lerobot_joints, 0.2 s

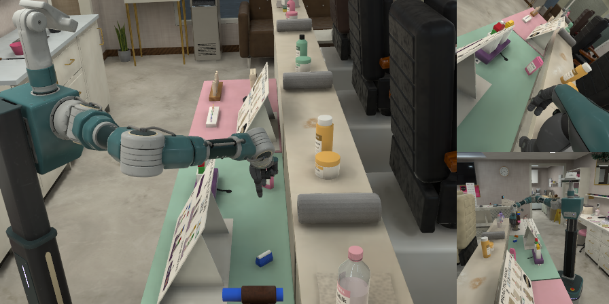R joints 65 110 -79 95 131 -52 -65, 358 -533 1024, 5 -3 -100, 83 55 2, 44, tips 15 18 124, 24 76 125, 6 77 125, -10 40 66, -21 39 59. Torso joints 750. Base. Camera -681 -1325 1812, 67 59 -45, 64 -77 -5
{"j1.pos": 64.5, "j2.pos": 109.7, "j3.pos": -79.4, "j4.pos": 94.8, "j5.pos": 131.1, "j6.pos": -51.6, "j7.pos": -65.4, "grip.pos": 45, "thumb_x.pos": 14.8, "thumb_y.pos": 17.9, "thumb_z.pos": 123.9, "index_x.pos": 23.6, "index_y.pos": 76.3, "index_z.pos": 125.4, "middle_x.pos": 6.1, "middle_y.pos": 76.6, "middle_z.pos": 125.1, "ring_x.pos": -9.9, "ring_y.pos": 40.2, "ring_z.pos": 66.4, "little_x.pos": -21.0, "little_y.pos": 39.1, "little_z.pos": 59.4, "t1.pos": 749.7, "forward.pos": 0.0, "left.pos": 0.0, "turn_left.pos": 0.0}

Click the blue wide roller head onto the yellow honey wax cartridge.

{"j1.pos": 66.0, "j2.pos": 106.4, "j3.pos": -84.5, "j4.pos": 88.3, "j5.pos": 135.4, "j6.pos": -57.4, "j7.pos": -79.5, "grip.pos": 46, "thumb_x.pos": 14.8, "thumb_y.pos": 17.7, "thumb_z.pos": 123.9, "index_x.pos": 24.4, "index_y.pos": 76.3, "index_z.pos": 125.4, "middle_x.pos": 6.2, "middle_y.pos": 77.1, "middle_z.pos": 125.1, "ring_x.pos": -10.7, "ring_y.pos": 40.3, "ring_z.pos": 66.1, "little_x.pos": -21.5, "little_y.pos": 39.0, "little_z.pos": 59.0, "t1.pos": 749.7, "forward.pos": -0.1, "left.pos": 0.0, "turn_left.pos": 0.0}
